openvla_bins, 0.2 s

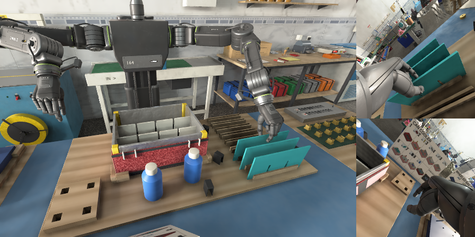R -358 -11 535, -2 85 53, 27 51 -81, 14, tips 13 21 105, 13 57 105, 5 36 62, -8 34 56, -18 33 50. L 308 64 622, 0 88 47, -36 -44 82, 12, tips 13 -22 104, 13 -57 106, 5 -36 62, -8 -34 55, -18 -33 50. Base. Camera 482, 1 -85 -52

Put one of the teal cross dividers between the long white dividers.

128 128 128 128 128 128 43 128 128 128 128 128 128 128 128 128 128 128 128 128 128 128 128 128 128 128 128 128 18 128 125 128 127 133 128 128 128 128 128 128 128 128 128 128 128 128 128
